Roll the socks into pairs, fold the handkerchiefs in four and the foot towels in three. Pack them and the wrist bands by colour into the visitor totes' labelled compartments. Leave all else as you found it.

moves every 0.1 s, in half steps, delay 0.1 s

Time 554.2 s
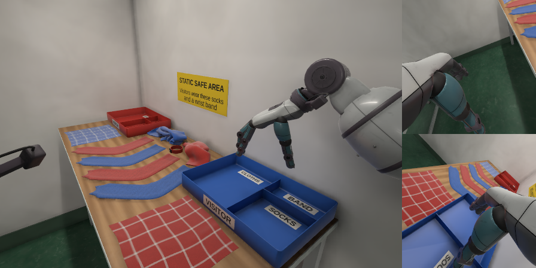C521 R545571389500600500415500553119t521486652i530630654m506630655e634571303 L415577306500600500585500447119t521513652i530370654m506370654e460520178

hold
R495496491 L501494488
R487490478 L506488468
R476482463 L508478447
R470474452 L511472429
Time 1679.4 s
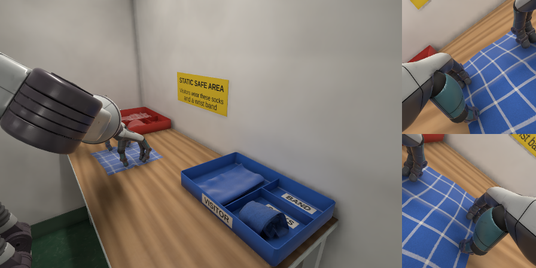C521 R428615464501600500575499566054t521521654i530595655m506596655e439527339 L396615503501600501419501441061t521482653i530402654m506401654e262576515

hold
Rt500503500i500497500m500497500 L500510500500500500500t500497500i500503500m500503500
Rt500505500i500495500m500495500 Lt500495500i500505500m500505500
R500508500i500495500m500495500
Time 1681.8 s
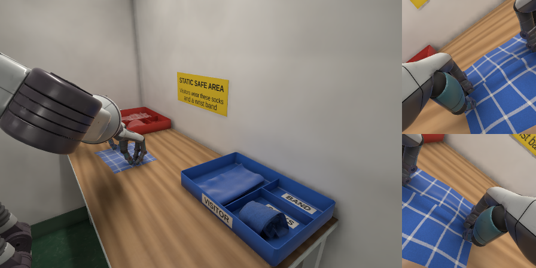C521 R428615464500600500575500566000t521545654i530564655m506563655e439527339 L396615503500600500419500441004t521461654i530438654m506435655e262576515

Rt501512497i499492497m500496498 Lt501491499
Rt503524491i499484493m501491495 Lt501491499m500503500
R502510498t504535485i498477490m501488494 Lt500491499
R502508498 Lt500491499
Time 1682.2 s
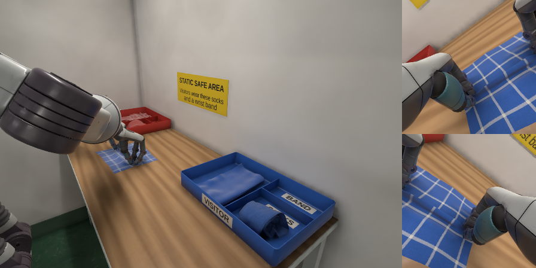C521 R427615464500600500575500566000t521546654i531560654m506560654e439527339 L396615503500600500419500441000t521456654i530438655m506439655e263576515

Lt501491498i499503499m500502499
L500510502t502479493i499512495m500506497
Lt504468487i498520491m501509495
R504510500 L502508502t504464484i498523489m501510494
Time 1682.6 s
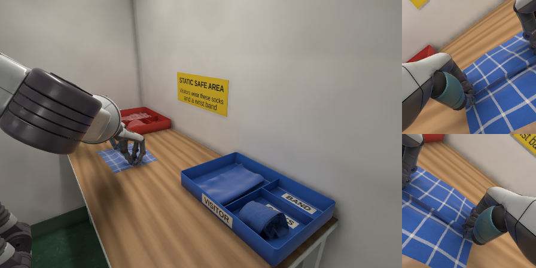C521 R427615464500600500575500566000t521546654i531561654m505560654e439527339 L396615503500600500419501441000t522454654i532437655m506441654e262576515

L502508502i497523490
Li496522490
R502508498 L500510502t504465485
Li498523490
hold
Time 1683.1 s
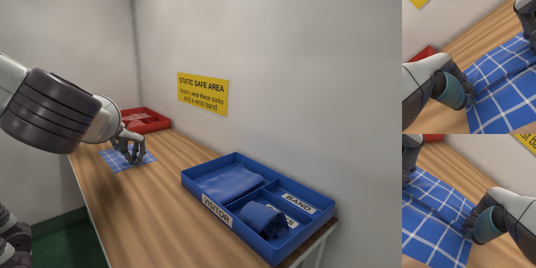C521 R427615464500600500575500566000t521546654i531560654m505560654e439527339 L396615503501600500419501441000t521454654i531437655m505442653e262576515

hold
R504510500
hold
hold
R502508500
L500512502
hold
L498510502
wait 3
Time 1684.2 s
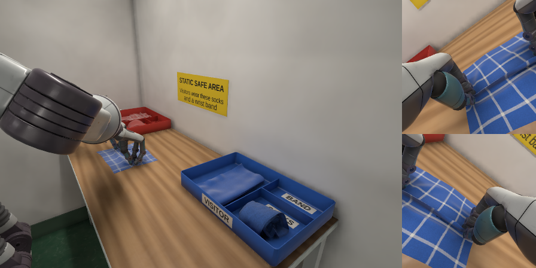C521 R427615464500600500575500566000t521546654i531560654m505560654e439527339 L396615503501600500419501441000t521454654i530438655m505442653e262576514

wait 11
R502502498 L500504502
R502494498 L500494502
R504482500 L500482502
R502470502 L500472502
R500468500 L502468500500500502500
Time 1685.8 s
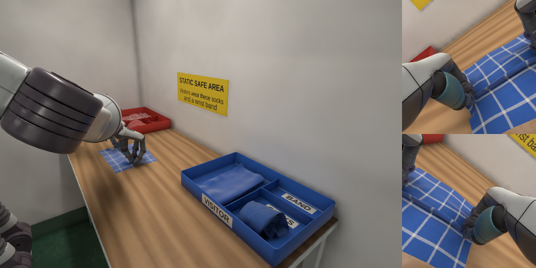C521 R428611464500600500575500566000t521546654i531560654m505559654e439526338 L396611503501600501419501441000t521454654i530438655m505442653e263576515

R498468498 L500468500
R500468500498502500500 L502468500498500502500
R502468502498502502500e509480505 L502468502498500502500
R502468502 L503468504498500504500
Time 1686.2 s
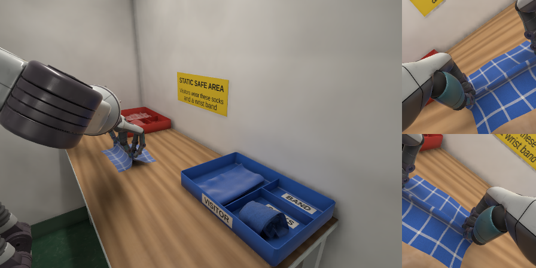C521 R428604464500600500576500565000t521546654i531560654m505559654e440523338 L397604504500600500419500441000t521454654i530438655m505442653e266575517

R504468502496500503500 L505466505498502504500
R502468502 L506468503498502504500
R504466502496500503500 L506468503497502506500
R504468502496502503500 L505468505497502506500e524488517
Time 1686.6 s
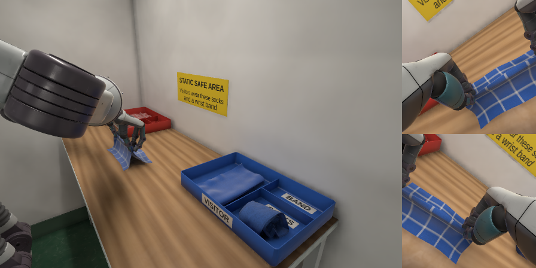C521 R428597465498600497576503565000t521546654i531560654m505559654e442519339 L397597504497600498419497442000t521454654i530438655m505442653e270574519

R504468502496502503500 L505466505498502504500e522486517
R503468504495500505500 L505468505498502504500e522488515
R505468505495500505500 L507468505495502505500
R509470505495502505500 L509470507495502507500
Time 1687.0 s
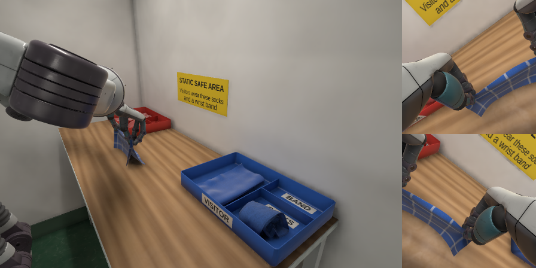C521 R429590465495600495576507564000t521546654i531560654m505559654e444516340 L399590505494600496418493443000t521454654i530438655m505442653e275571522

R511472507495502505500 L513470510495502507500
R513474510495500507500e510478513 L515474512495502507500
R515474512493500507500e510476517 L517476512495502509500
R518476514493502509500e509480521 L518476514493500509500
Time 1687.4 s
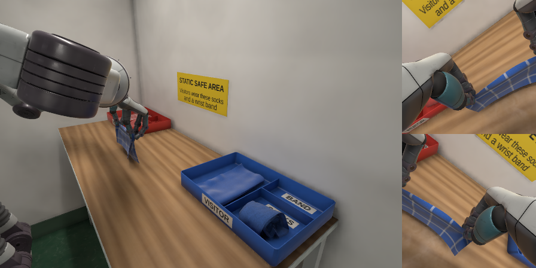C521 R431584467490599491576513564000t521546654i531561654m505559654e446512343 L401584507488599493418486445000t521454654i530438655m505442653e282569524

R520476515491502509500 L520476517493500509500
R519484512491500509500 L520484515493502509500
R517482512493500507500 L519482512495502509500
R513488510495500505500 L513484510495500507500
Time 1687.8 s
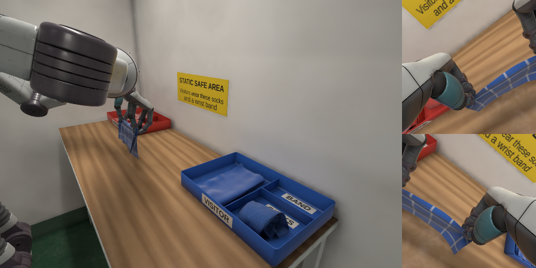C521 R435579469484598486575522562000t521546654i531561654m505559654e447509347 L405580510482598488418478446000t521454654i530438655m505442653e290566526

R509492507498500504500 L509490507497500506500
R504494502498500502500
hold
hold
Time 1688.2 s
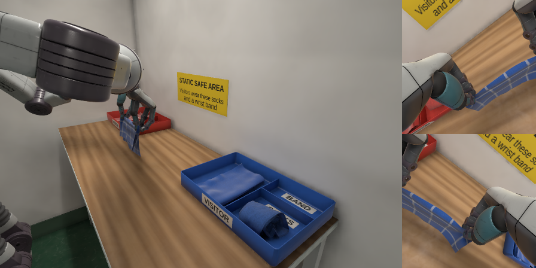C521 R436578470482597484575524562000t520546654i531561654m505559654e448508348 L406578511479597487419476447000t521454654i530438655m505442653e293565526

hold
hold
hold
R502502500 L500502500
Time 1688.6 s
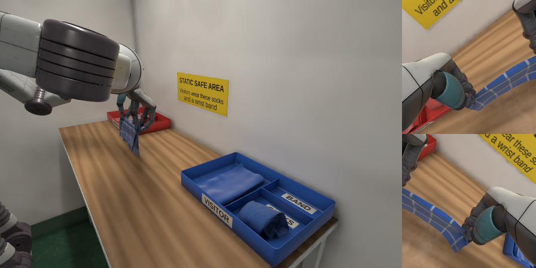C521 R436578470482597484575524562000t520546654i531561654m505559654e448508348 L406578511479597487419476447000t521454654i530438655m505442653e293565526

L502502500
R502500500
hold
hold
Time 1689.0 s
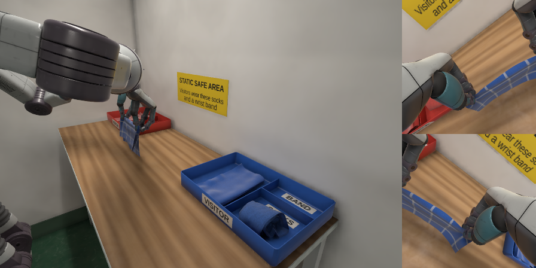C521 R436578470482597484575524562000t520546654i531561654m505559654e448508348 L407578511479597487419476447000t521454654i530438655m505442653e293565526

hold
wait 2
R502510502498500504500 L502510502498500502500
R503520504497500506500 L503520504495502505500
R505530507495498507500 L507530505495502507500
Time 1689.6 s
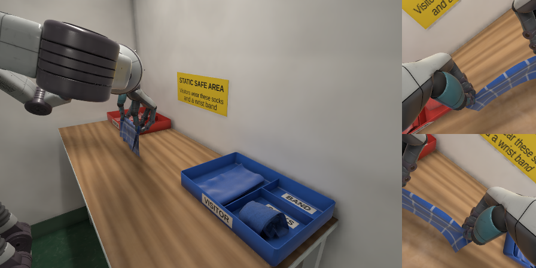C521 R437580471480597483574526561000t520547654i531561654m505559654e447509349 L407580511478596486419474447000t521454654i530438655m505442653e294565526

R509532507493498509500 L509534507495502509500
R515534510493498511500 L513536510493502509500
R518532514493498509500 L516534514493502509500
R522528517493500507500e501504528 L522528517495500507500
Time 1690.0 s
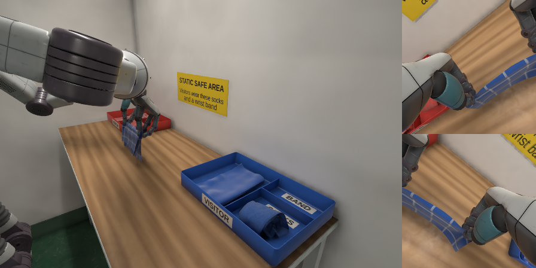C521 R439587472473594478571535561000t520547654i531561654m505559654e447511354 L409587513471594482421466450000t521454654i530438655m505442653e297566525

R526526519495500505500e500502530 L528524520495500507500
R530520522495500505500 L530520522497500506500
R532518522 L531518524498500504500
R531516524498500504500 L531516524498500504500
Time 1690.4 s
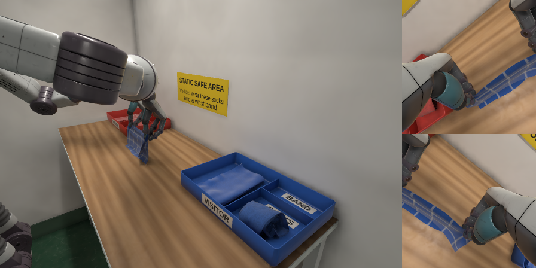C521 R445591477469592474570540560000t520547654i531561654m505559654e447512360 L415592517466592479422460451000t521454654i530438655m505442653e303564524

R532516522498500502500 L531514524
R531516524498500502500 L529516524500500502500
R530518522 L529518524500500502500
R528520521500500500500 L530522522
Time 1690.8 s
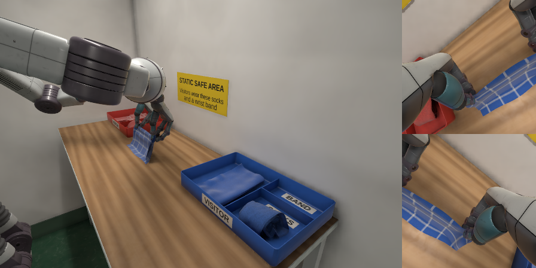C521 R451594482468591473569542559000t520547653i531561654m505559654e447514366 L422595522464591478423458452000t521454654i530438655m505442653e309562524

R528524518 L528524520500500500500
R528526518 L526524519
R526526519e497504526 L526526519
R526528519 L524528519
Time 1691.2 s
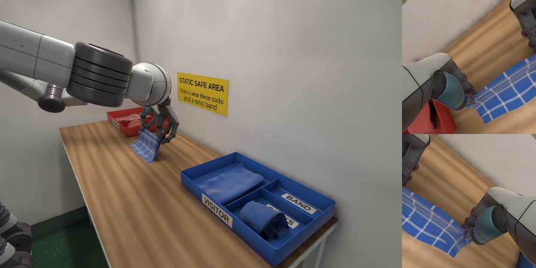C521 R457600485467590473569543559000t520547654i531561654m505559654e446516372 L427600526464590477424457452000t521454654i530438655m505442653e314560523

R526526519 L526528521
R526528517 L526526521
R526526517 L526526519
R524522517 L524524517
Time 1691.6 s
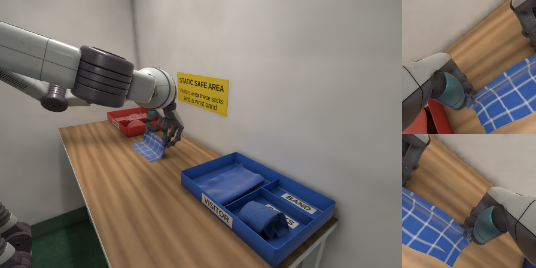C521 R462605490467590473569543559000t520547654i531561654m505559654e444518377 L433606530464590477424457452000t521454654i530438655m505442653e319559521

R520520515 L520522515
R515516512 L515516512
R511512507 L511510509
hold
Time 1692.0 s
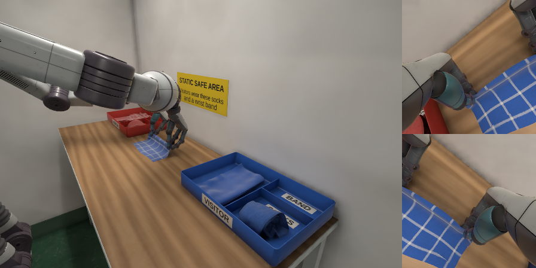C521 R466608492467591473569542559000t520547654i531561654m505559654e443519381 L436610533464590477424457452000t521454654i530438655m505442653e322558520

R502502500
hold
hold
hold
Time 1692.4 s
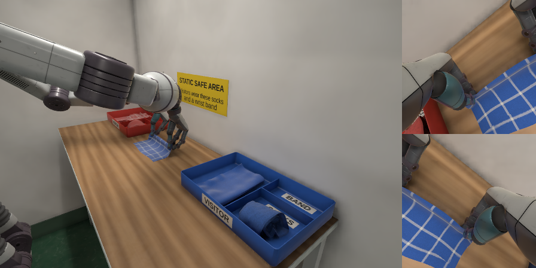C521 R466609492468591473569542559000t520547654i531561654m505559654e443520381 L437610533464591478423458452000t521454654i530438655m505442653e322558520

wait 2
R498494498 L498494498
R495486495 L494488497500500498500
R493480495500500498500 L493480495
R491476493502500496500 L489478493502500498500
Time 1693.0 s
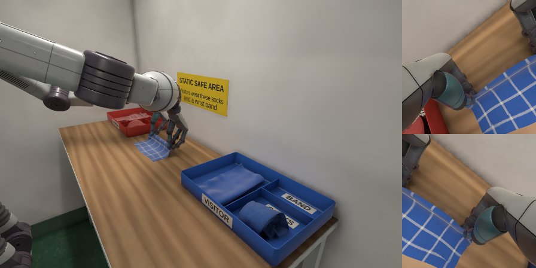C521 R465607492468591473569542559000t520547654i531561654m505559654e444519380 L436608533465591478423459451000t521454654i530438655m505442653e321558521

R489474493502500496500 L489474491502500496500
R489472493e508482481 L489474493502500496500
R489474493502500498500 L489474493502500496500
R491472493502500496500 L489474493e484498512
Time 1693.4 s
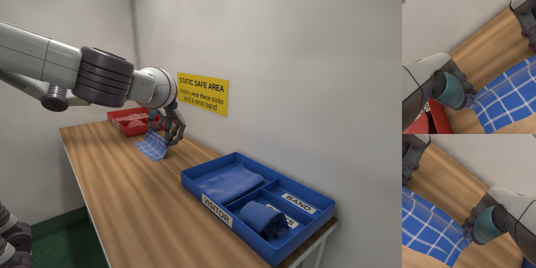C521 R463602490470592475570539560000t520547654i531561654m505559654e445516375 L434603531468592480422462451000t521454654i530438655m505442653e317559522

R489476491502500496500 L489474491502500496500
R489472491503500494500 L489472493503500494500
R489472491505500495500 L487474492503500494500
R485474490505498495500 L485476490503500494500
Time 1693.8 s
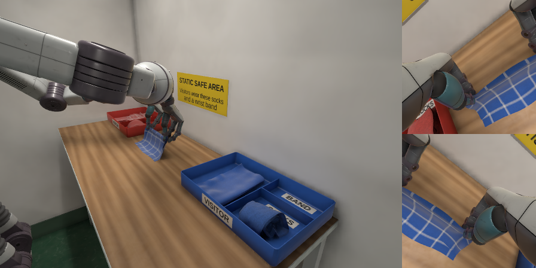C521 R461596489474594477572535561000t520547654i531561654m505559654e447514371 L432597529471594482421466450000t521454654i530438655m505442653e313559524

R485482488504500497500 L485482488502500496500
R484486486502500496500 L483488488502500496500
R480494485502500498500 L480494485502500496500
R478498483502500498500 L478498485
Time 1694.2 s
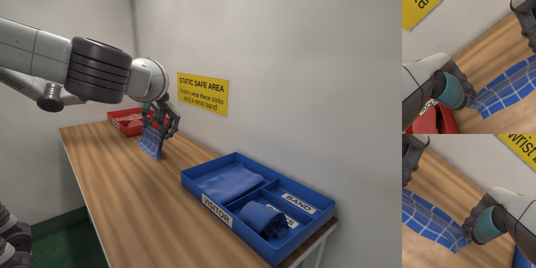C521 R458592486477595480573530562000t520547654i531561654m505559654e447513366 L428594527475595484419470449000t521454654i530438655m505442653e308561525

R478500483502500498500e500496480 L480500485502500498500
R482500486 L482500486
R485502488500500498500 L485502488
R487504490 L489504493500500500500
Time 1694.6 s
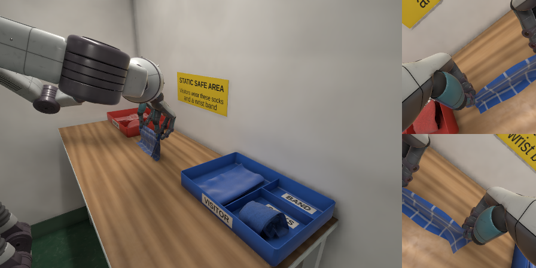C521 R454592483479596482573528562000t520547654i531561654m505559654e447513362 L424594524476596485419472449000t521454654i530438655m505442653e304563524

L494502497
hold
hold
hold
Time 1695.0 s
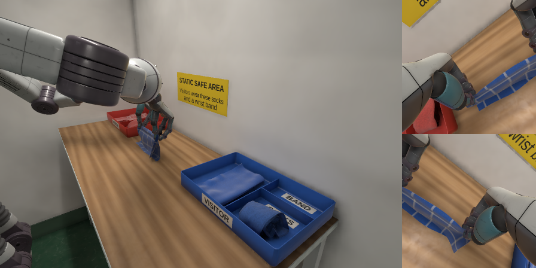C521 R453592482479596481573528562000t520547654i531561654m505559654e447513361 L423594523476596485419472449000t521454654i530438655m505442653e304563524

hold
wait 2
R500500500498500504500 L500498500498500502500
R502498502495500505500 L502496502495500505500
R504496502493500509500 L504494502495500509500
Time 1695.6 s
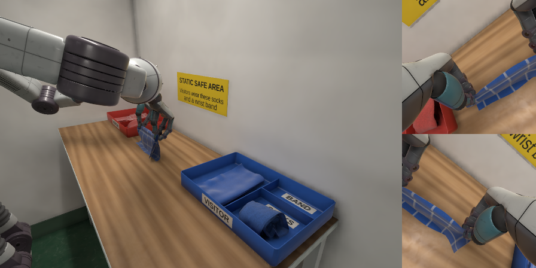C521 R452592482477595480573531562000t520547654i531561654m505559654e447513362 L423594523475595484420470449000t521454654i530438655m505442653e305563524

R506496503491500511500 L506494503492500513500
R506496503491500511500 L504492502492500515500
R504496502491500511500 L504492502492500513500
R504496502493500509500 L504492502493500509500
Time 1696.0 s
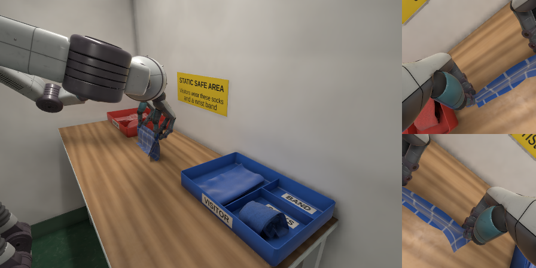C521 R453592483469592474570540560000t520547654i531561654m505559654e447512367 L424592523466592479423460451000t521454654i530438655m505442653e311560524

R502496500495500507500 L502496502495500507500
hold
R500498500 L500498500
hold
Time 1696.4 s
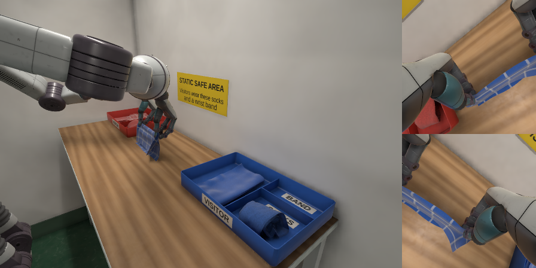C521 R453591483466590472568544559000t520547653i531561654m505559654e447512368 L424591524463590477424456452000t521454654i530438655m505442653e313559524

hold
hold
hold
R500506500498500500500 L500506500
R502510500 L502510502
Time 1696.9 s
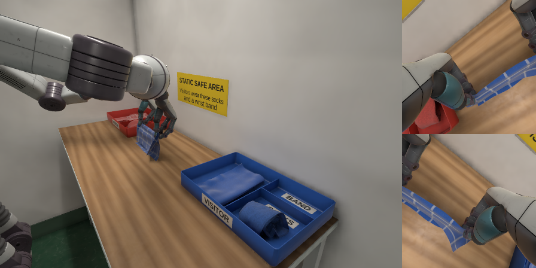C521 R453591483466590472568544558000t520547653i531561654m505559654e447512368 L424592524463590477424456452000t521454654i530438655m505442653e313559524

R502516502498498502500 L502516502498500502500
R505518505 L504516502
R507518505498500500500 L505516505500500502500
R509516505 L507516507500500502500
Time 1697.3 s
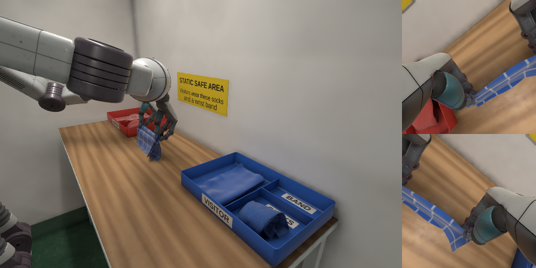C521 R454595483466589470567545558000t520547653i531561654m505559654e447514370 L424595524462589476425455452000t521454654i530438655m505442653e314559524

R513514508498500500500e500498514 L511514509
R515514510 L513514510
R515512512 L515514512
R513512510 L515512512
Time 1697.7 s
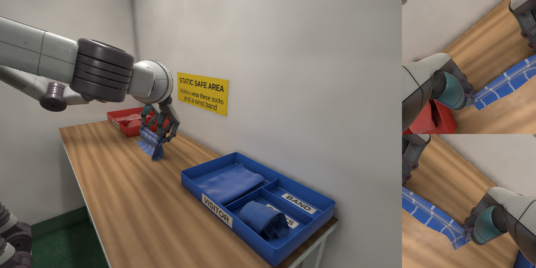C521 R457598485466589470567546558000t520547653i531561654m505559654e446514374 L427598526461589476425454452000t521454654i530438655m505442653e316559523

R513512510 L513512510
R513514508502500498500 L513514508
R513514510 L513516510500500498500
R513516510 L513514510
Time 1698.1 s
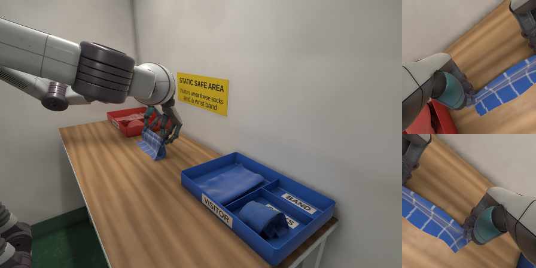C521 R460600487466589470568545558000t520547653i531561654m505559654e446515376 L430601528461589476425454452000t521454654i530438655m505442653e318558522

R513516510 L511514509502500498500
R513516508500500498500 L511514509
R511514507 L511516509502500498500
R511516507 L513516510
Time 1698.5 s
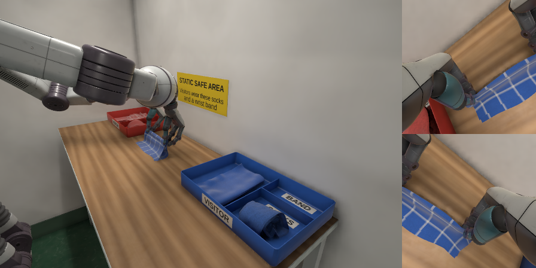C521 R462603489467589470568545558000t520547653i531561654m505559654e445517379 L433604530462590476424455452000t521454654i530438655m505442653e320558522

R511516507502500498500 L511516509500500498500
R509518507 L509516509500500498500
R509516505502500498500 L507516507
R507514505 L507514505502500498500
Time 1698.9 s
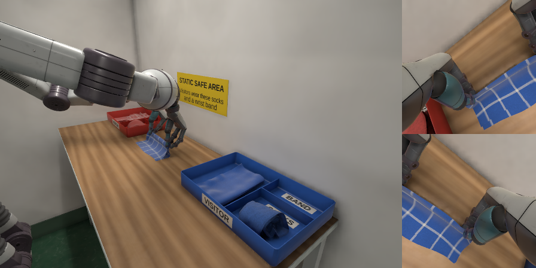C521 R464607491467590471568544559000t520547653i531561654m505559654e444519380 L435607532463590476424456452000t521454654i530438655m505442653e321558521

R508510503500500498500 L506510503
R504508502500500498500 L504508502
L502506502
R500502500
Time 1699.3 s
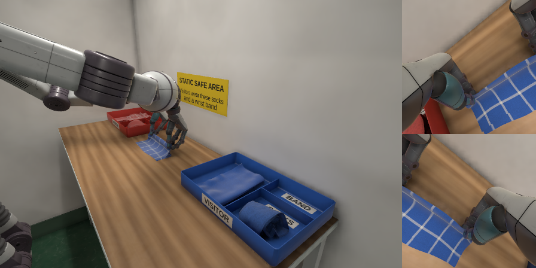C521 R465609492468590472569543559000t520547653i531561654m505559654e443519381 L436609532464590477424457451000t521454654i530438655m505442653e322558520

L500500500500500498500
hold
hold
hold
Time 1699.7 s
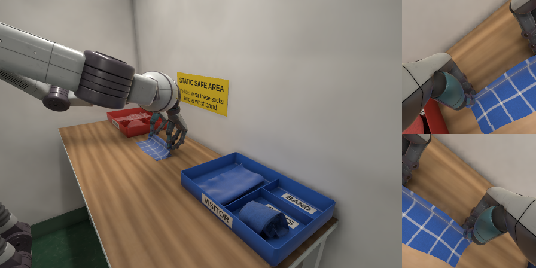C521 R465609492468590472569543559000t520547653i531561654m505559654e443519381 L436609532464591477423458451000t521454654i530438655m505442653e321558520

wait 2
R504500502 L502500502
R505500505t504526489i498486493m501496496 L505500505t503472488i499515493m501502497
R507500505t502505496i499505500m500512500 L507500507t502494496i500495500m500487501
R507500505t501484500i499521501m500523501 L507500505t500516500i500481501m500477502
R507500505t501478501i499525500m500528502 L505500505t500522500i500477500m500474502
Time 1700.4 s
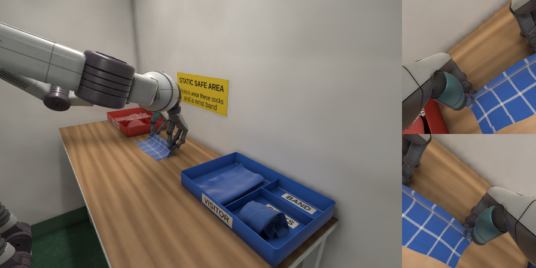C521 R466609492468590472569543559000t520548652i530565655m506566654e443519382 L437609533464591477424458451000t521451652i530433655m506434653e323557520

R507498505t501478501i500522499m500519500 L505500505t500522501m500481501
R505498505t500490500i500511499m500508499 L507500505t500510500i500490499
R505500507t500498500i500503500 L507500505t500502500
R507500507502502500500 L507500505
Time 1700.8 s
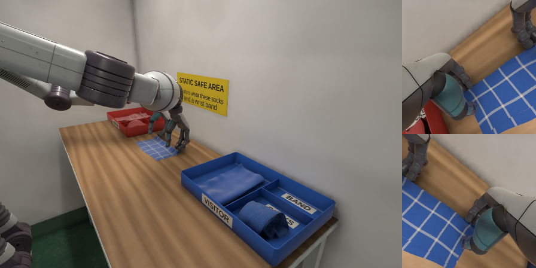C521 R468608493468590472568543559043t522526653i530590654m505590654e443519384 L438609534464591477424458451042t521474653i530412655m505411655e324556520

R507500505e502494504 L507500505
R508500503 L507498505
R507498505 L505498505
R507500505 L505500505
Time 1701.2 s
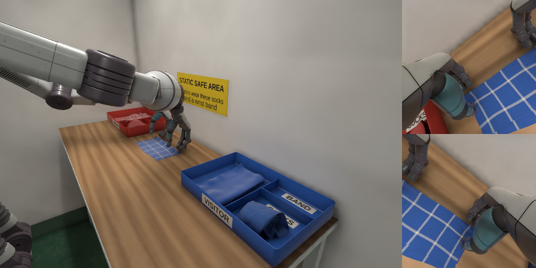C521 R469608494468591473569542559042t521527653i530589655m505589654e443519385 L440609535464591477424458451042t521473653i530411655m505411655e326555520

R505500505 L505502505
R504500502 L506500503
hold
hold
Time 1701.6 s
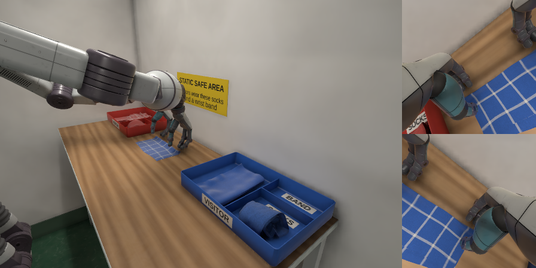C521 R470608495468591473569542559042t521527653i530589655m505589654e443519386 L441609536464591477424458452042t521473653i530411655m505411655e327555520

hold
hold
hold
R504492502502500498500 L502492502502500498500
R505484505502500496500 L504484502
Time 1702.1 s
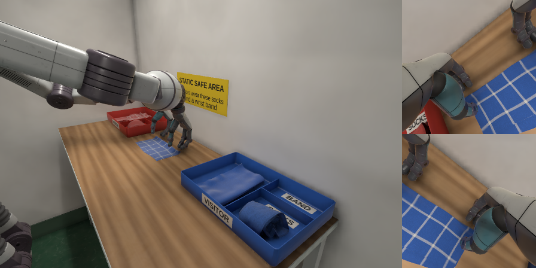C521 R470608495468591473569542559042t521527653i530589655m505589654e443519385 L441609536465591478423458451042t521473653i530411655m505411655e327555520

R505476505505500493500 L506474503503502494500
R504476502507500493500 L506470501505502493500
R502476500507500491500 L502470500505500491500e484498514
R500474500507500491500 L500470500505500491500
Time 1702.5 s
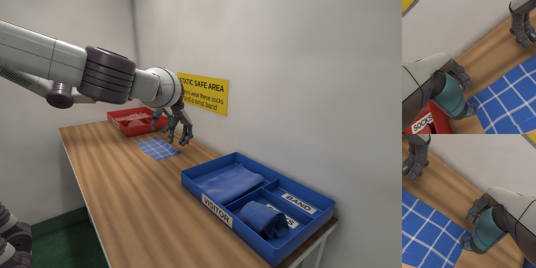C521 R472603496473594477571535561042t521527653i530589655m505590654e444517382 L442603536469593481421464451042t521473653i530411655m505411655e325554522

R498474500509500491500 L498472502507500489500
R497478496509500491500 L496476498507500489500
R495478495509500491500 L495478495507500489500
R495476495509500491500 L497474496507500489500
